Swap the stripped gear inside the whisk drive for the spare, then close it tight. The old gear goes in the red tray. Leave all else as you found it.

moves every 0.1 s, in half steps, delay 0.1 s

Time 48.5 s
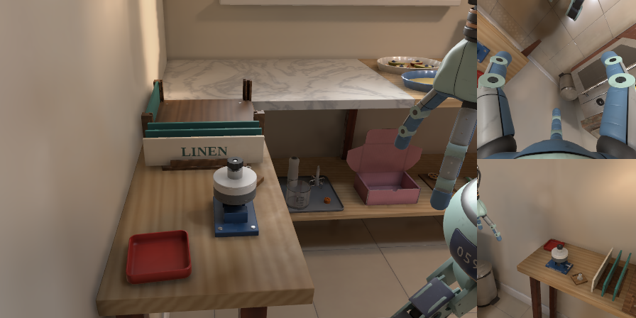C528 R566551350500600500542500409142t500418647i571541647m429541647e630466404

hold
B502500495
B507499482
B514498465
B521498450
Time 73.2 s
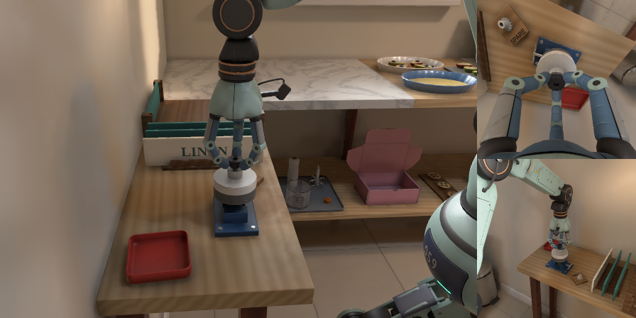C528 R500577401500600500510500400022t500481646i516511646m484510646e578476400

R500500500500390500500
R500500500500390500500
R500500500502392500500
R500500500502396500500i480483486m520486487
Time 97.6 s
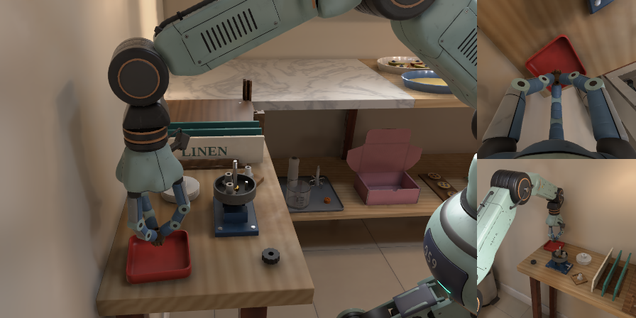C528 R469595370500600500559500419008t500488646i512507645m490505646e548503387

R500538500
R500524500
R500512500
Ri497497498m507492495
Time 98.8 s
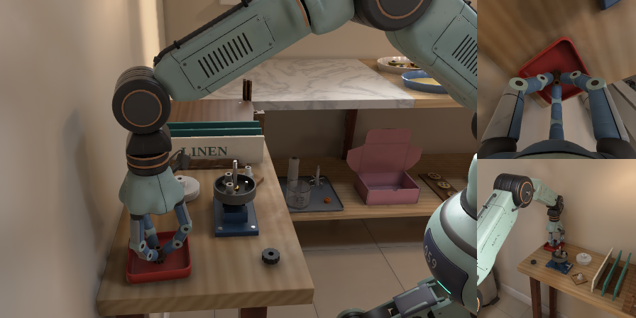C528 R469601370500600500559500419018t500483646i516509645m486508646e547505387

Rt500494500i503502501
Ri500500501m497502500
Ri499500501
hold
R500488500
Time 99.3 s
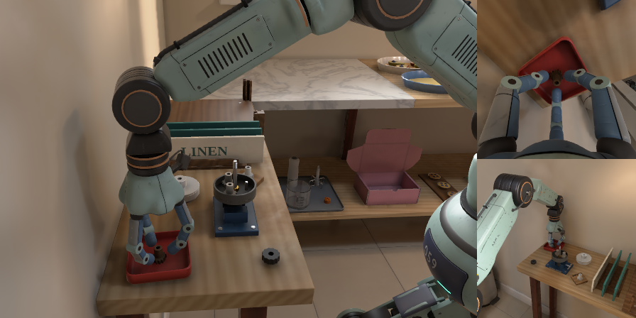C528 R469601370500600500559500419030t500477646i520511646m480512646e547505387

R500466500
R500440500
R500416500
R501400504500498500500
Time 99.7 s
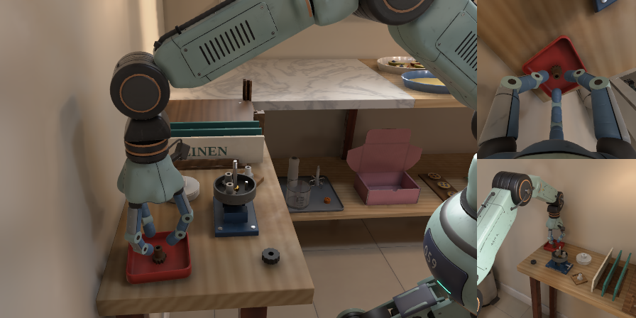C528 R469592370500600500559500419030t500477646i520511647m480512646e550501387

R503398508
R512404520502498500500
R523418539
R536442559500496498500
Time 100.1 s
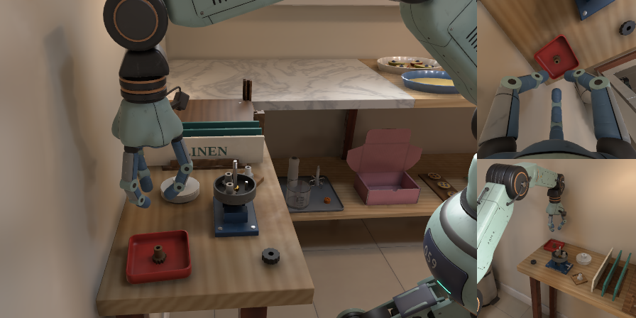C528 R471569374499600500560501420030t500477646i520511647m480512646e556493390

R547466577
R553484588500498500500
R554496590500498500500
R556500594
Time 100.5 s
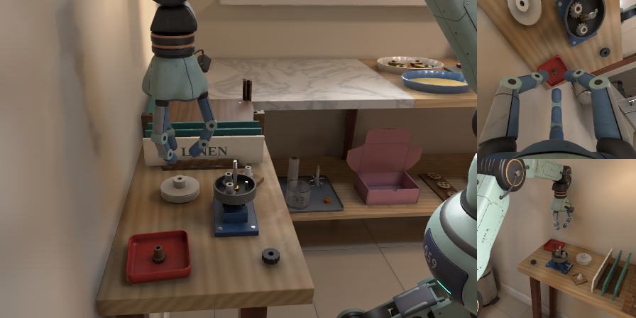C528 R481564390499600499561500421030t500477646i520511647m480512646e567483397

R554500592502496500500
R554500590
R556500592502498498500
R556504594502498498500
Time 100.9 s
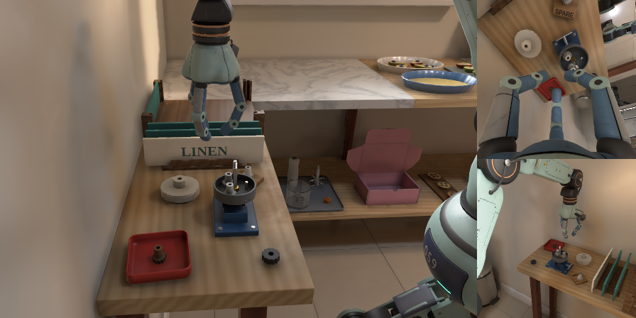C528 R492564410499600499563500422030t500477646i520511647m480512646e577477403

R554514592
R550534583500498500500
R539554564500496500500
R528568546
